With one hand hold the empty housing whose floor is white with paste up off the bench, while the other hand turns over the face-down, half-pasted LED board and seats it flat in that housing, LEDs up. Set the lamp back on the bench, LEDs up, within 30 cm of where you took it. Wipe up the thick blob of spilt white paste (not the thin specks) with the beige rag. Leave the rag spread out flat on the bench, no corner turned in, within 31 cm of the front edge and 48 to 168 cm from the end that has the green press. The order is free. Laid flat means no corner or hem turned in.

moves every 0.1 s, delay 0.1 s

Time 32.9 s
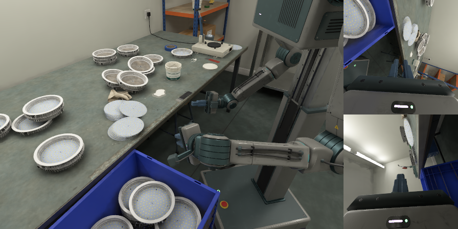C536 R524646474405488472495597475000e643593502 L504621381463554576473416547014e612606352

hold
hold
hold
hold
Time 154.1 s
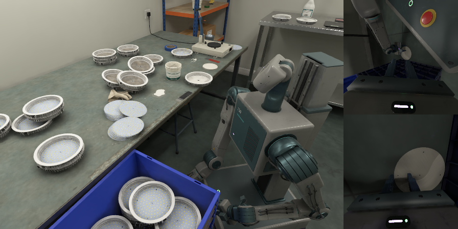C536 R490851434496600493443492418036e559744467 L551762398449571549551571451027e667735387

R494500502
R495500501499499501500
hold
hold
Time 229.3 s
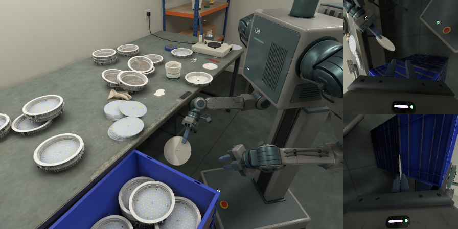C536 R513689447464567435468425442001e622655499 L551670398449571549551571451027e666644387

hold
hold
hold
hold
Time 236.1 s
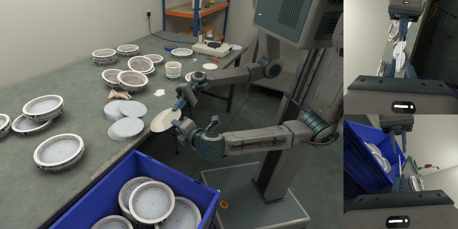C536 R501629432448524418453412504001e618605493 L501628409451529582547588497027e617609381

L497501508
hold
hold
hold
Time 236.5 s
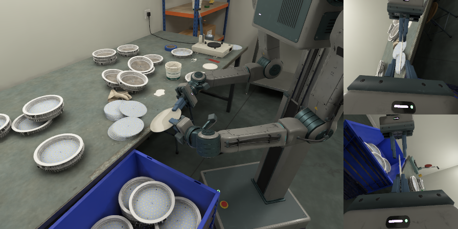C536 R501629432448524418453412504001e618605493 L499629412451529582547588497027e615609384

L501498500500500500474
hold
hold
L501499500
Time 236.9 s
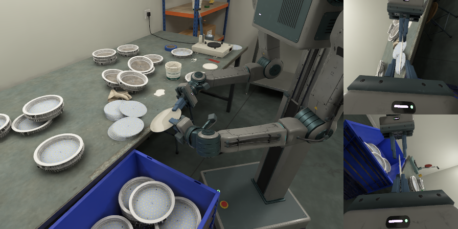C536 R501629432448524418453412504001e618605493 L499629412451529582547588497027e615609384

hold
hold
hold
hold
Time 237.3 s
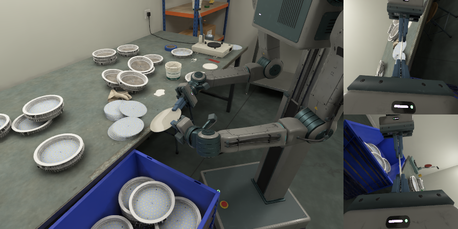C536 R501629432448524418453412504002e618605493 L499629412451529582547588497002e615609384

hold
hold
R501499500500500500540
R501499500500500500540
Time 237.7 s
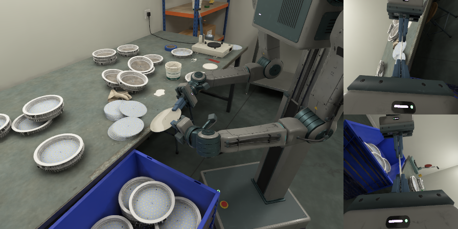C536 R501629432448524418453412504001e618605493 L499629412451530582547588496002e615609384

R501499500500500500540
R501499501500500500540
R501499501500500500532
hold
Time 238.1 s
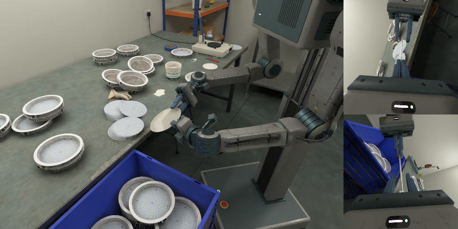C536 R501629432448524418453412504039e618605493 L499629412451530582547588496002e615609384

hold
hold
hold
hold
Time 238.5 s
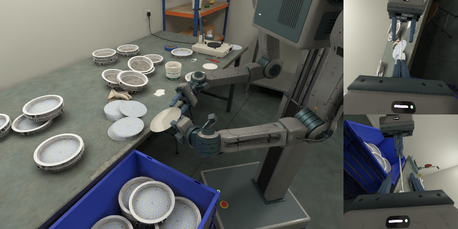C536 R501629432448524418453412504050e618605493 L499629412451529582547588497002e615609384

hold
hold
R502498502
R505497505
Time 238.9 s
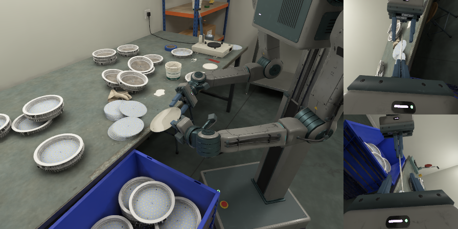C536 R501629432448524418453412504050e618605493 L499629412451529582547588497002e615609384

R509495513
R515493521
R520493529500502500500
R523495535501506499500
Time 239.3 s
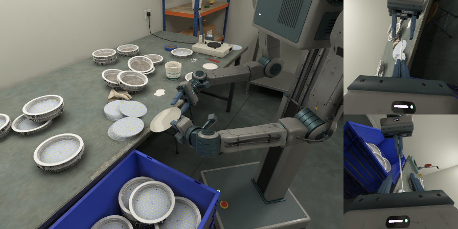C536 R503628435448524418453412504050e620604496 L499629412451529582547588497002e615609384

R524500538502511498500
R525505540502517496500 L500498500499500501500
R526510541503521496500 L500496499498501501500
R527512542503523495500 L499495499496502502500
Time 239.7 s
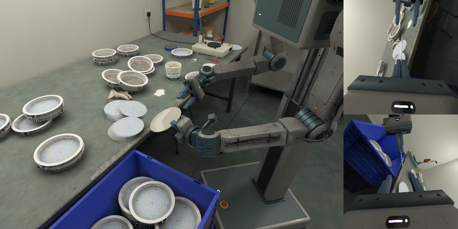C536 R509628447441527424451413507050e630600507 L499629412451530582547588496002e615609384

R527513543503524496500 L498493498495503502500
R527513543503525496500 L497492498493504503500
R527514543503525496500 L497491498492505503500
R527514543503525496500 L496490498491505503500
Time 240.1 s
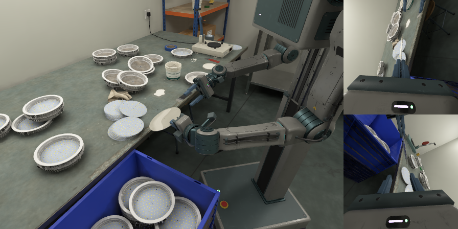C536 R517632460426532442450415517050e644591511 L499627411453533582545589490002e613609384

R527514544503525497500 L496490497491505503500
R528514544504525497500 L495490497490506503500
R527513543504525498500 L496490497491506503500
R526512540504523498500 L496490497491505503500
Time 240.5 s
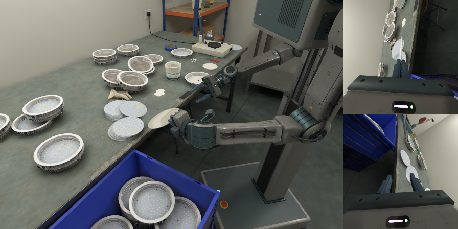C536 R526637474414537465453416527050e655583511 L497625411456540581542588479002e610609384

R525511537504521500500 L496491497492505503500
R526512539505521500500 L496491498492505503500
R529512542506523501500 L496490498491505504500
R532513546507524502500 L496490498490505504500
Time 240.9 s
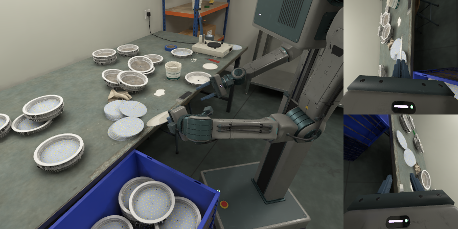C536 R533641487409539488459416534050e662577509 L496622410460546579537587468002e605609385

R534514549509524503500 L496490497490505504500
R536514551510523504500 L496490497491506503500
R537514552512522505500 L495490497491506503500
R538514553513520506500 L495491497492505503500
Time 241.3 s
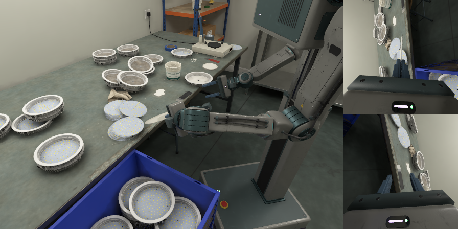C536 R545646505408536518472411536050e667572508 L494619409463554575531584455002e600608386

R539514554515519507500 L496492498493504502500
R540514554517517508500 L498494499495503502500
R541514555518516509500 L499495499496502501500
R540513554519513509500
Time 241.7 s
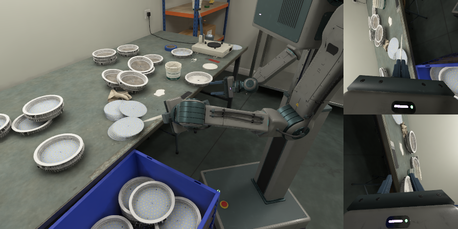C536 R555650520411526539484405527050e666572511 L493617408465559573527581448002e597608387

R538513553519511509500
R529513549517508508500
R520513545514506506500
R507512538509504504500
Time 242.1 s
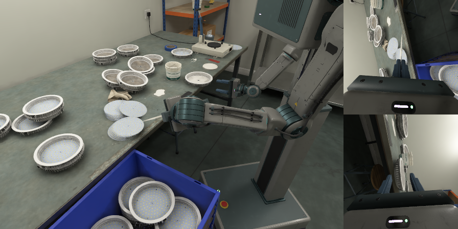C536 R567654537416508553496400509050e662575517 L493617408465560572527580446002e597608387

R498511533 L500499500
R493509525
R493507518501501500500
R496504510
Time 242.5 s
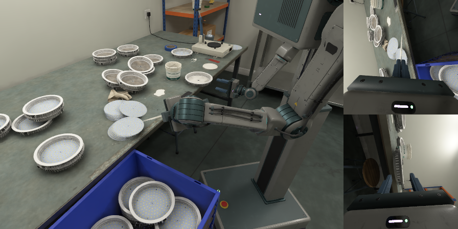C536 R568658548417500556500400501050e656578523 L492617408465560572527580446002e597608387

hold
hold
hold
hold
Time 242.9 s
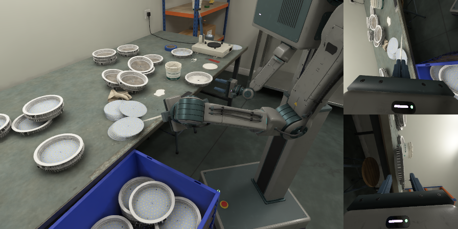C536 R566660551417500556500400500050e654580524 L492617408465560572527580446002e597608387

hold
hold
R500499499
hold
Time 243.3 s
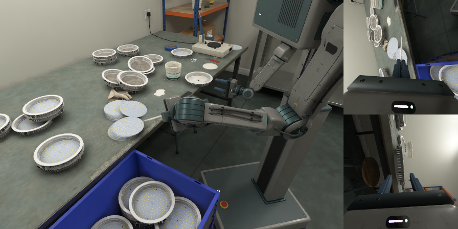C536 R566660551417500556500400500050e654580524 L492617408465560572527580446002e597608387

hold
R497500501
R493500504
R487501507
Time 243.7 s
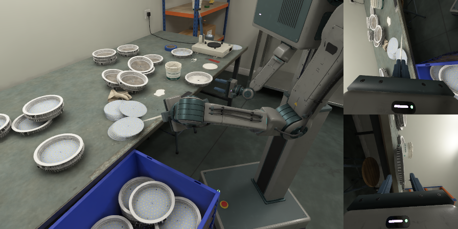C536 R566660551417500556500400500050e654580524 L492617408465560572527580446002e597608387

R483501510
R481501512
R481501512
R483500511
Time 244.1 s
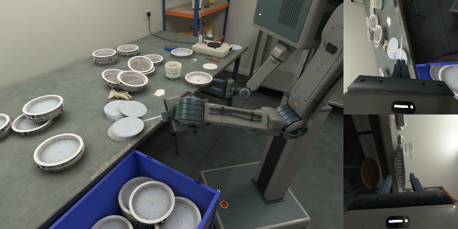C536 R561660554417500556500400500050e651581526 L492617408465560572527580446002e597608387

R485500510
R489499508
R492499506
R496499503
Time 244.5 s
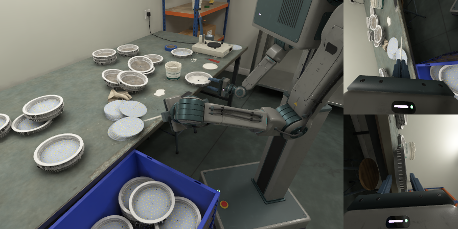C536 R556661557417500556500400500050e648583529 L492617408465560572527580446002e597608387

hold
hold
hold
R501499500500500500460
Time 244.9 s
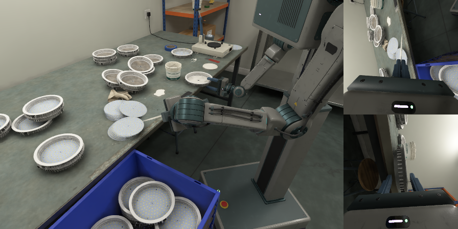C536 R555661558417500556500400500050e647583530 L492617408465560572527580446002e597608387

R501499500500500500460
R501499500500500500460
hold
R500499500500500500460
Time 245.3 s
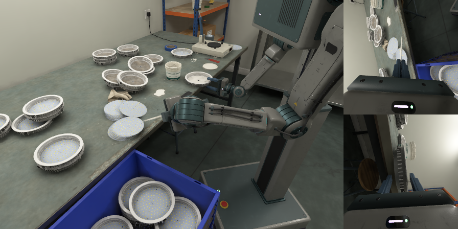C536 R555661558417500556500400500040e647583530 L492617408465560572527580446002e597608387

hold
hold
hold
hold
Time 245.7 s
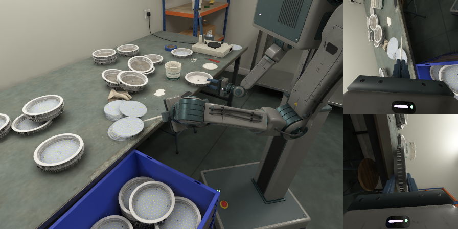C536 R555661558417500556500400500031e647583530 L493617408465560572527580446002e597608387

hold
hold
hold
R500499500
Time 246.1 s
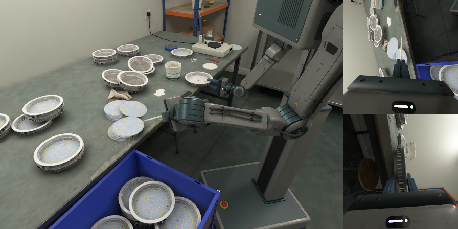C536 R555661558417500556500400500031e647583530 L493617408465560572527580446002e597608387

R500498500
R500495500
R500492500500500501500
R501487499500500502500
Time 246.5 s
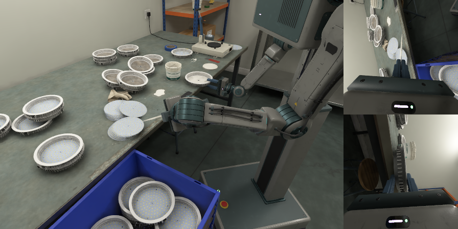C536 R555660558417501556499400501031e648583530 L492617408465560572527580446002e597608387

R501485499499499504500
R501484499499499506500
R500484499498499509500
R500486499497499512500
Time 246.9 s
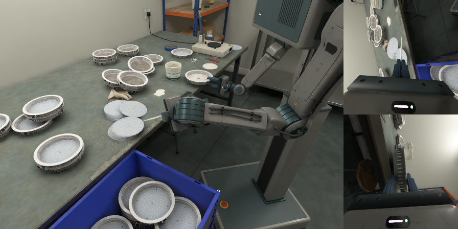C536 R555657558417500556502400502031e649581532 L492617408465560572527580446002e597608387

R501487499496499513500
R501489499496499513500
R501490499496499512500
R501490499497499511500
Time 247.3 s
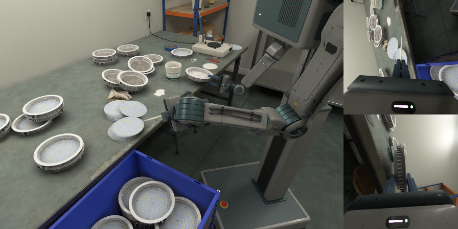C536 R555653558417492555514401507031e649581532 L492617408465560572527580446002e597608387

R501492499498499509500
R501494500498500506500
R500496500499500504500
hold
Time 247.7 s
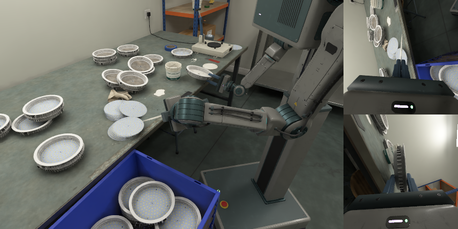C536 R555651558418485555524403510031e648582531 L492617408465560572527580446002e597608387

hold
hold
R501498497 L502496498
R501498493500498501500 L502492497
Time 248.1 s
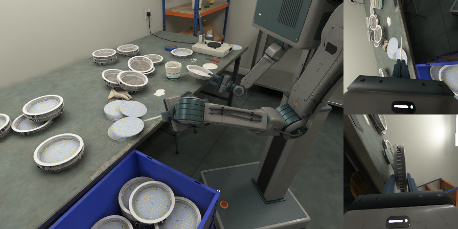C536 R555651558418485555525404511031e648582531 L492617408465560572527580446002e597608387

R501498487500497501500 L503487494
R501499482500495501500 L504483492
R501499476501494500500 L504483492
R501499471501492500500 L504486493499501502500
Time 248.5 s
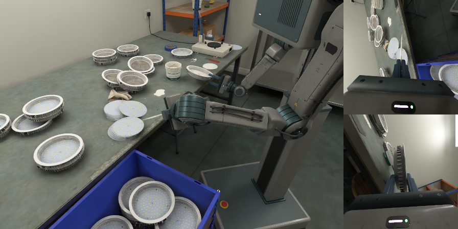C536 R555651555417485553525404512031e648582530 L493614407465560572527580446002e596608386

R499498465500491501500 L502491496496507509500
R497498461500489501500 L502495498492515518500
R494499455500487501500 L501497499486525530500
R491499451500485501500 L501498499482534540500
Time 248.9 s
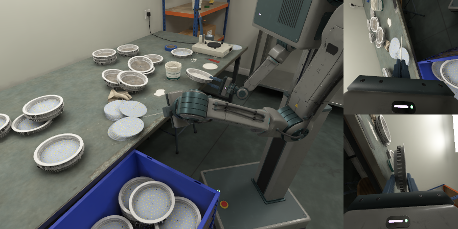C536 R554651543411485543524404515031e651582524 L494610406465560572513579440002e596608385

R488499449499484501500 L501498499478540548500
R484499447499483501500 L501499499476543552500
R481498448500482501500 L501499499476544553500
R477499448500482501500 L501499500475544554500
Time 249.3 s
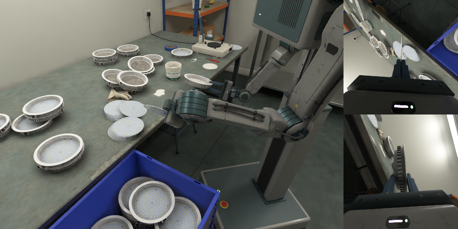C536 R551651529406485530522404519031e652583520 L494610405465560572458558431002e596608384

R474499449500481501500 L500499500475544554500
R472499449499481501500 L500499500475544554500
R471499449499480501500 L500499500475545554500
R470499449499480501500 L501498500475545554500
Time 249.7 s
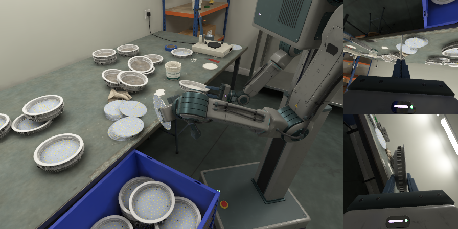C536 R544651513402484510518404524031e650586516 L494610405465560572410500456002e596608384

R470499449499480501500 L501498499475544554500
R470499449500480501500 L501498499476543553500
R470499449500480501500 L501499500477541550500
R470499449499480501500 L501499500478538547500
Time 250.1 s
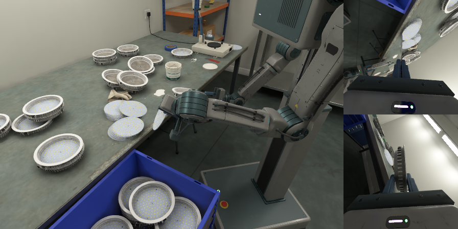C536 R534651496402484489512405528031e645590512 L494610405465560572419442509002e596608384

R471499450499481501500 L501499500482532539500
R471499450499481501500 L501499500486525531500
R471499450499481501500 L501498500491516519500
R472499450499480501500
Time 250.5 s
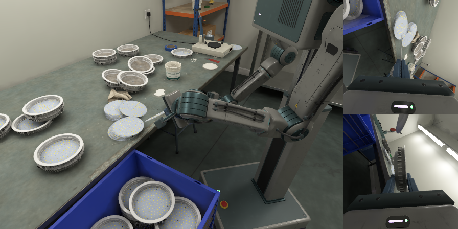C536 R525652480407483468507405531031e638595509 L494610405465560572463421548002e596608384

R472499450499480501500
R472499450499480501500 L501499500500501501500
R472498450499480501500
R472498450499480501500
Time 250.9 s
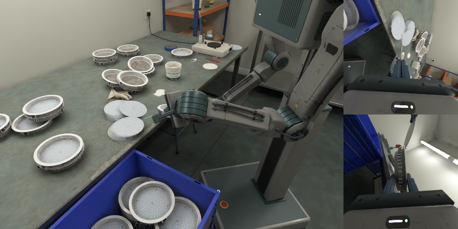C536 R516652464416482449500405532031e629600504 L494610406465560572473420554002e596608385

R473498451499480501500
R474498452499481501500 L502498500500500501500
R475499454499482501500
R477499457499483501500
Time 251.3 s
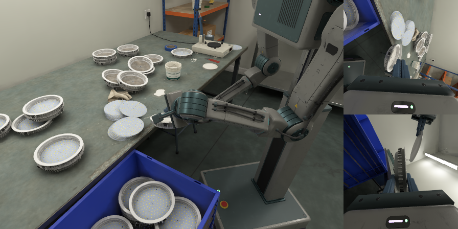C536 R508652448429482432494406533031e617605499 L494610405465560572473420554002e596608385

R479498462499485501500
R482498467499486500500
R485498473500489500500 L501499500
R489498478500491500500
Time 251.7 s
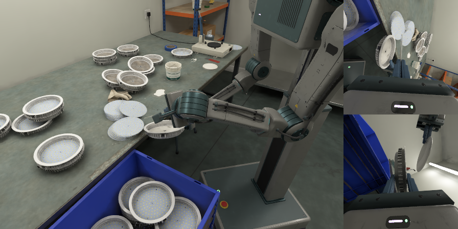C536 R501652435442481421488406532031e604608494 L494610405465560572474420554002e596608385

R492498484500493501500
R495498489499495501500
R497498494
hold
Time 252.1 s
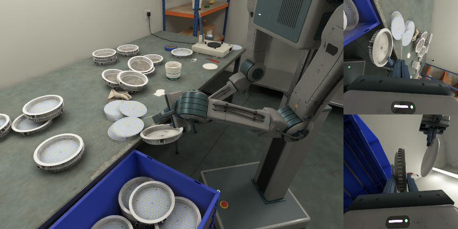C536 R498652429449481416486406530031e597609491 L494610405465560572474420554002e596608385

hold
hold
hold
hold
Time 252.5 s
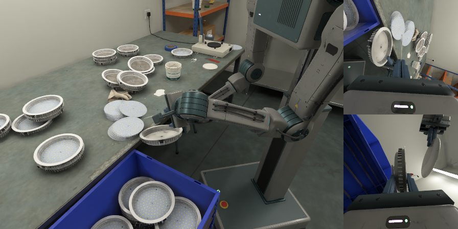C536 R497652428450481416485406531031e596609491 L494610405465560572474420554002e596608385

hold
hold
hold
R501497500499499501500 L502500499
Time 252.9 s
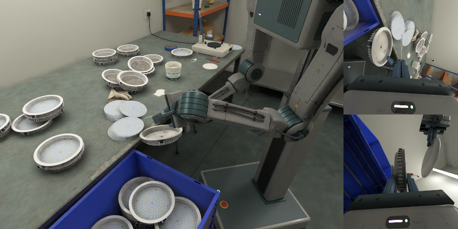C536 R497652428450481416485406531031e596609491 L494610405465560572474420554002e596608385

R502496500499498501500 L504502497501500501500
R502494500500496502500 L506505494502500501500
R503493499501495502500 L508508491503500502500
R504491498502493504500 L511511489503500503500
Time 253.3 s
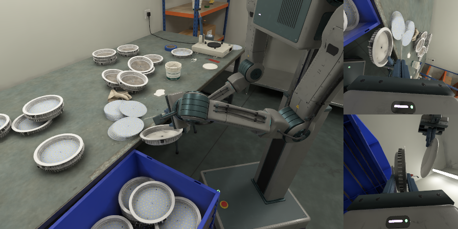C536 R497651428452480415485406530031e596609492 L494612404464559572474419553002e599608382

R505489497502491504500 L512514486504500503500
R505488497502490505500 L513516485504500504500
R505488498502490504500 L514516485504500504500
R504489498502491504500 L513515486504500503500
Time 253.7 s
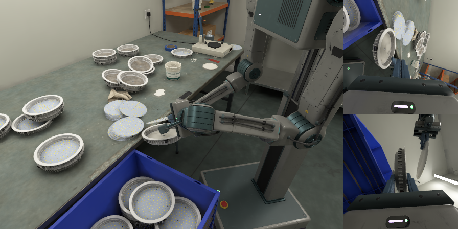C536 R498649428460481411486405527031e595609493 L497616401463555574477417550002e604609377

R504491499502492504500 L511512488504500503500
R504493499501494503500 L509509491
R503495500 L506506494502500502500
R502496500500498501500 L504504497
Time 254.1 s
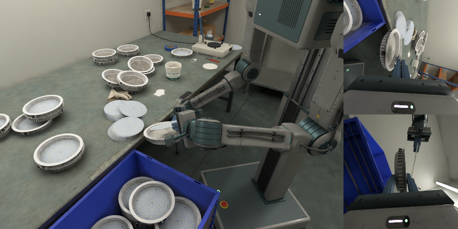C536 R500646427470482406488403523031e592609494 L501621396461551577480414547002e611609370

hold
hold
hold
L501500501
